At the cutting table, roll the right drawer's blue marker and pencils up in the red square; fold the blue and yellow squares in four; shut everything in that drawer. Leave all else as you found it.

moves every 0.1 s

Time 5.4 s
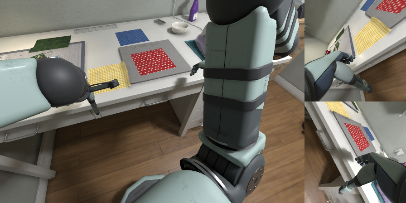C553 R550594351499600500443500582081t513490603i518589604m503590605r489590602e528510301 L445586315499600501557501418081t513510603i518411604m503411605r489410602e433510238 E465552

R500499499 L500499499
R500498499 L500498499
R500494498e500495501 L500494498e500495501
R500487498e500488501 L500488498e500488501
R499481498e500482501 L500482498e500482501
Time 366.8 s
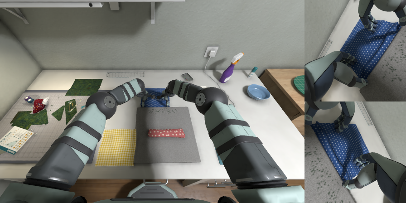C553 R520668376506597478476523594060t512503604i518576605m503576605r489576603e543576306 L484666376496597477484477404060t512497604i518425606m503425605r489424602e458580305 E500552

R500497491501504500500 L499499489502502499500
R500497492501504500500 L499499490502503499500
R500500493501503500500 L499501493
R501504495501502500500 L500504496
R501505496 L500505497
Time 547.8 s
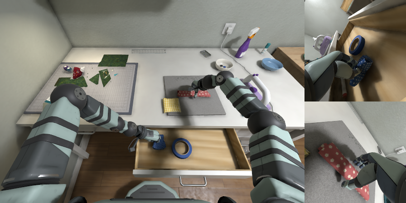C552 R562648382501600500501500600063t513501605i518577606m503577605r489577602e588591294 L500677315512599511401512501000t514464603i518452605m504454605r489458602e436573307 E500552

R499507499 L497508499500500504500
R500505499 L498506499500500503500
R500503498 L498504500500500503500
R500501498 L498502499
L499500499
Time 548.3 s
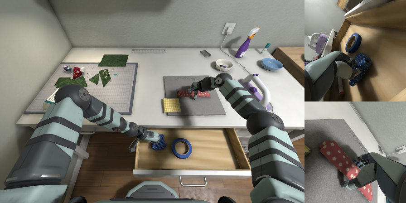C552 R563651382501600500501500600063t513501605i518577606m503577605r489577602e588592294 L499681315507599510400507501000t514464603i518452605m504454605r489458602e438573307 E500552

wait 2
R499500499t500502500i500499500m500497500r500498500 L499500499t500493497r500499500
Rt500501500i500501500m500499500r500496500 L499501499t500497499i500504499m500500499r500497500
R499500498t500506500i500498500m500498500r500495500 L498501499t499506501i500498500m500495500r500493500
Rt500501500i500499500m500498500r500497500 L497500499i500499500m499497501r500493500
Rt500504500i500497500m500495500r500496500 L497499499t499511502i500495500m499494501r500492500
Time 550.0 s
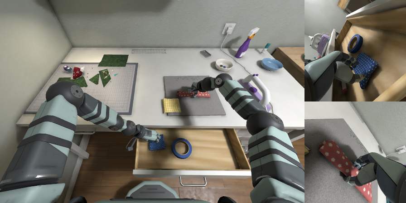C552 R563652382501600500501500600032t513515605i518560606m503561605r489559602e588592294 L497676315507599510400507501031t512482605i518439605m503438605r489438602e435569307 E500552

Rt500506500i500494500m500495500r500496500 L500485499
Rt500506500i500494499m500495500r500495500 L501484499
Rt500507500i500494499m500495500r500495500 L501483499
Rt500506500i500494500m500495500r500495500 L501484499
Rt500507500i500495500m500495500r500495500 L500486499
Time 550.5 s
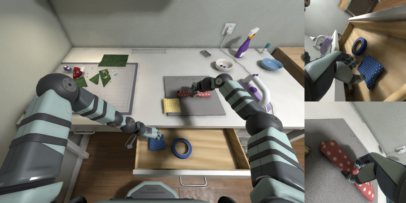C552 R563652382501600500501500600019t513522605i518552606m503554606r489553602e588593294 L497668315507599511400507501034t512484605i518438605m503437605r489437602e434562306 E500552

Rt500507499i500495500m500494500r500495500 L500488499
Rt500508499i500494499m500494500r500495500 L501490500
Rt500508499i500493500m500494500r500495500 L501492500
Ri500494500m500494500r500495500 L500495499
Rt500502499i500493499m500494499r500495500
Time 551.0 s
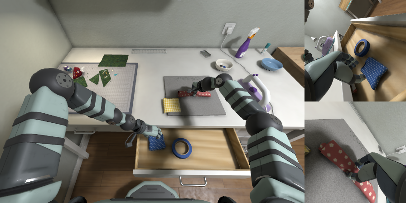C552 R563651382501600500501500600008t513526605i518547607m503546606r489546602e587593294 L498663315507599510400507501034t512484605i518438605m503437605r489437602e434557305 E500552

Ri500495499m500493499r500494500 L499499499
Rm500493499r500494500
Rt501511498i499494498m500499499
Rt501516496i499492497m500499498
Rt501520495i499491496m501498497r501497499
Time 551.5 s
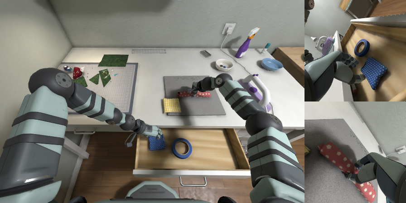C552 R563651382501600500501500600007t512523605i518544606m503542605r488541603e587593294 L498663315507599510400507501034t512484605i518438605m503437605r489437602e434557305 E500552

hold
hold
Rm500498499
hold
hold
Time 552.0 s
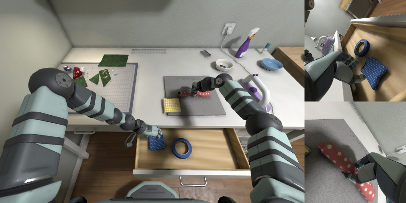C552 R563651382501600500501500600007t512523605i519543606m504541604r489540603e587593294 L498663315507599510400507501034t512484605i518438605m503437605r489437602e434557305 E500552

hold
hold
hold
hold
hold
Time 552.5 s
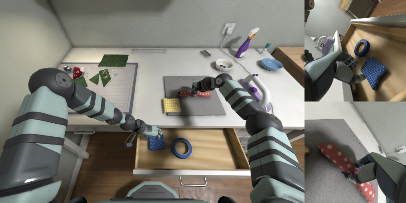C552 R563651382501600500501500600007t512523605i519543606m504541604r489540603e588593294 L498663315507599510400507501034t512484605i518438605m503437605r489437602e434557305 E500552

hold
L500498499i500501500m500501500
L499493499i500501500
L499486499500500499500
L500479498500500498500
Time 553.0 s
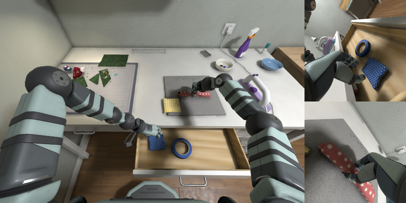C552 R563651382501600500501500600007t512523605i519543606m504541604r489540603e587593294 L498660315508599510400507501033t512484605i518438605m503438605r489437602e433555304 E500552

L501475498500500498500t500499500r500501500
L501473499500500498500
L502473502501500497500t500498500m500501500
L505475510501501495500t500499500
L508477518501501494500r500501500
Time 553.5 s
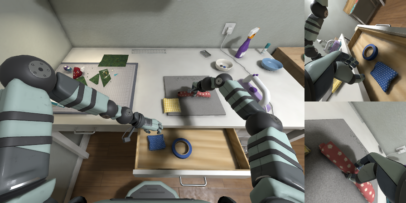C552 R563651382501600500501500600007t512523605i519543606m504541604r489540603e587593294 L499648316512599511401512502031t512483605i518438605m503439605r489438602e430546301 E500552

L510481525501501494500i500501500
L511487527501501494500
L511494528501501494500
L510498528501500494500t500499500
L509500528501500494500
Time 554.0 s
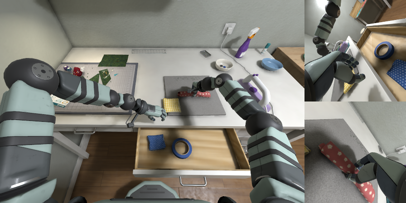C552 R563651382501600500501500600007t512523605i519543606m504541604r489540603e587593294 L505641331524596512403524503031t513482605i518439605m503439605r489439602e430549302 E500552

L510500529501501494500
L509501530501501495500
L508501530501500495500
L508501529500500495500
L506503528500500496500
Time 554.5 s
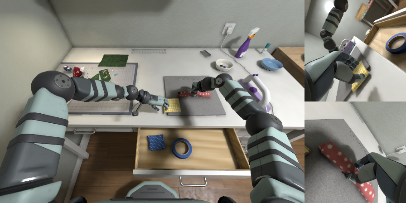C552 R563651382501600500501500600007t512523605i519543606m504541604r489540603e588593294 L511641348533593513406533505030t513482605i518439605m503439605r489439602e434561306 E500552

L505507526501501497500
L504509522501501497500
L503509517
L502507512
L501503506500499499500
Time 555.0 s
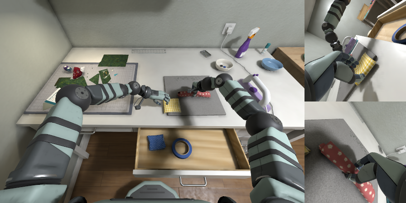C552 R563651382501600500501500600007t512523605i519543606m504541604r489540603e588593293 L513646359537592513407536506030t513482605i518439605m503439605r489439602e439574307 E500552

L500500501
hold
hold
hold
hold
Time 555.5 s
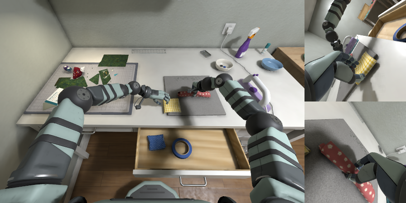C552 R563651382501600500501500600007t512523605i519543606m504541604r489540603e588593294 L513646360538592513407537505030t513482605i518439605m503439605r489439602e439575307 E500552

hold
hold
hold
hold
hold
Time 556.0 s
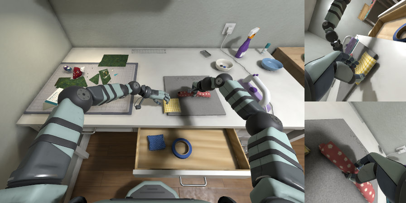C552 R563651382501600500501500600007t512523605i519543606m504541604r489540603e588593294 L513646360538592513407537505030t513482605i518439605m503439605r489439602e439575307 E500552

hold
hold
hold
hold
hold
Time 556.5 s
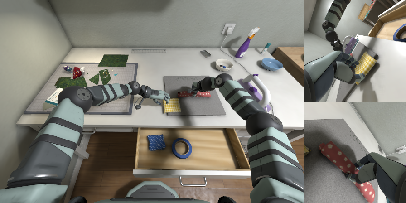C552 R563651382501600500501500600007t512523605i519543606m504541604r489540603e588593294 L513646360538592513407537505030t513482605i518439605m503439605r489439602e439575307 E500552

hold
hold
hold
hold
hold
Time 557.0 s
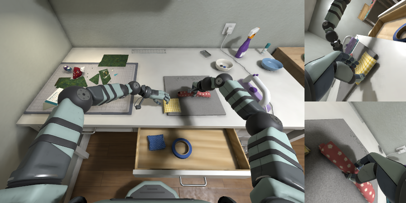C552 R563651382501600500501500600007t512523605i519543606m504541604r489540603e588593294 L513646360538592513407537505030t513482605i518439605m503439605r489439602e439575307 E500552

hold
hold
hold
hold
hold
